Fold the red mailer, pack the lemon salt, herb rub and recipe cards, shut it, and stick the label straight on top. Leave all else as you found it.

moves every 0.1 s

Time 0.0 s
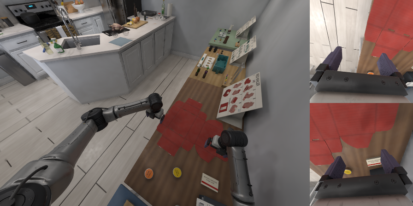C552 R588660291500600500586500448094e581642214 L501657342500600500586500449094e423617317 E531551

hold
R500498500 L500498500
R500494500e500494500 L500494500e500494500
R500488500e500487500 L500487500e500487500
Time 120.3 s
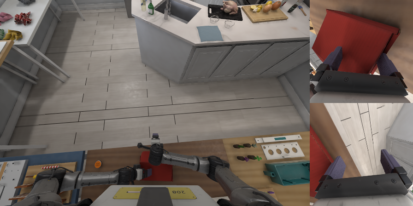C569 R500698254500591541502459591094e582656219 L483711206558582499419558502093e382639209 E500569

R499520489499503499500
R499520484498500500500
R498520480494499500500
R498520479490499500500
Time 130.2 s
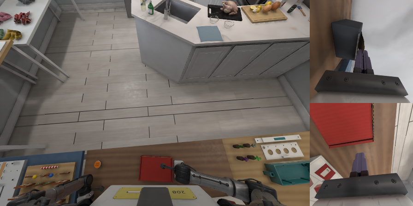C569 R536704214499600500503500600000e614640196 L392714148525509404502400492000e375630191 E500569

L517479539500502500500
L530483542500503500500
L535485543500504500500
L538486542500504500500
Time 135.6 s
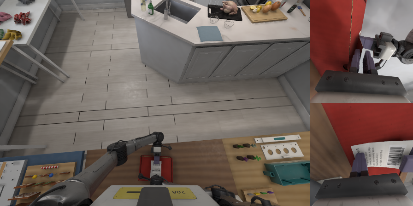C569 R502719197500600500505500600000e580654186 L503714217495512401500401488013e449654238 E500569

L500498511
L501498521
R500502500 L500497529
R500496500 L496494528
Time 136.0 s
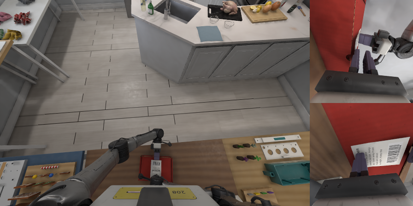C569 R502719197500600500505500600000e580655186 L503713225495512401499401488013e452652242 E500569

R500489503e503500504 L490490523
R501487519 L482487523e479493520
R501493534 L478485527501500500500e473488528
R501503531 L475484528503500500500e467487527
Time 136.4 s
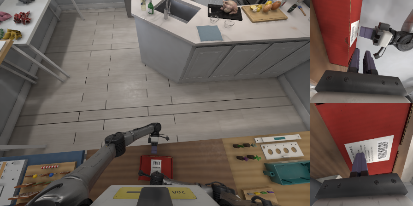C569 R502715204500600500505500600000e582655190 L497708235495513401499401487013e445649251 E500569

R500510512 L473484522505500500540e461489519
R500513498 L469485511509500499540e453490512
R500511498 L467486507513500499540e446488507
R500506501 L463486504516500499540e443485504
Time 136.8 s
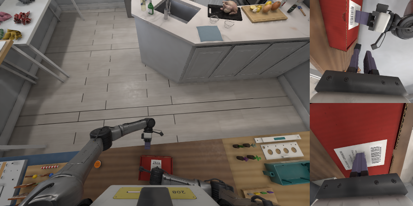C569 R502719206500600500505500600000e581656192 L485702242495526403498403475021e426644257 E500569

R500502501 L462487501517500500540
R500495501 L462486498518500499540
R500488504 L464487498518500499540
R501487520 L472489499515500499540
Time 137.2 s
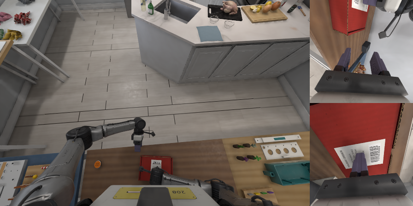C569 R502717207500600500505500600000e581656192 L469696241495550413497413450057e403636256 E500569

R502492535 L481493500509500500537
R502502530 L492497501504500500500
R501510512 L497499500501500500500
R500513499
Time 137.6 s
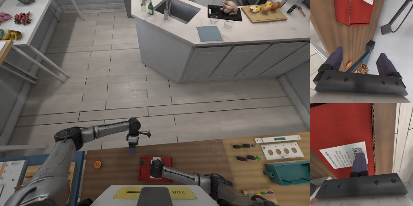C569 R503717217500600500505500600000e581656197 L464694242496557418497418443093e396633255 E500569

R500511498 L500500499
R500506501
R500502500
hold
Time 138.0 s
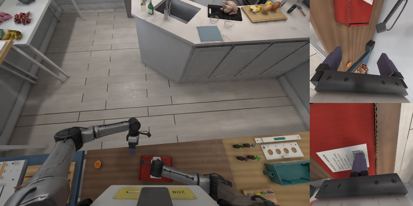C569 R503720217500600500505500600000e580656197 L464694241496557418497418443094e396633255 E500569

hold
R500494500
R500486500500500500540
R502478500500500500540
R506474500500500500540
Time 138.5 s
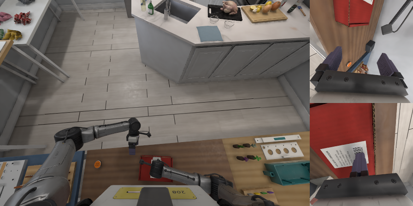C569 R503714217500600500505500600000e581656197 L464694241495557418497418443094e396633255 E500569

R520474501500500500540
R536477503500500500540
R548480504500500500540
R551482505500500500540
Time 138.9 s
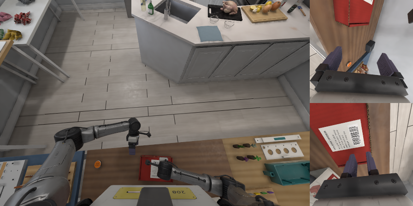C569 R516704218500600500505500600031e594652196 L464694241496557418497418443094e396633255 E500569

R550483505500500500540
R548483505500500499540
R538486503500500499540
R526491502500500500536
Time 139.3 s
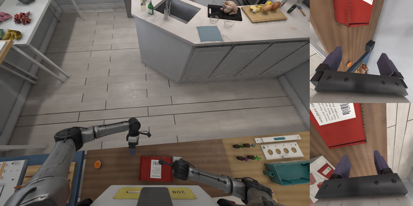C569 R535697220500600500505500600067e612642197 L464694241496557418497418443094e396633255 E500569

R512496501
hold
hold
hold
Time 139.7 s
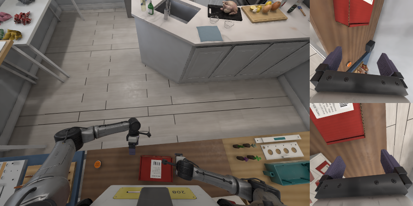C569 R538696220499600500505500600094e616639197 L464694241495557418497418443094e396633255 E500569

hold
hold
hold
hold
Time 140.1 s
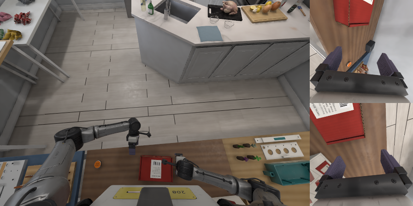C569 R538696220500600500505500600094e616639197 L464694241495557418497418443094e396633255 E500569

hold
hold
hold
hold
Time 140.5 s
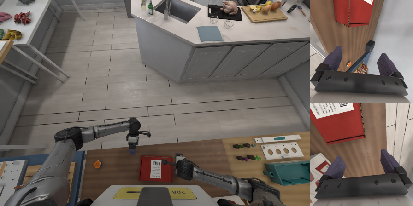C569 R538696220500600500505500600094e616639197 L464694241495557418497418443094e396633255 E500569

done
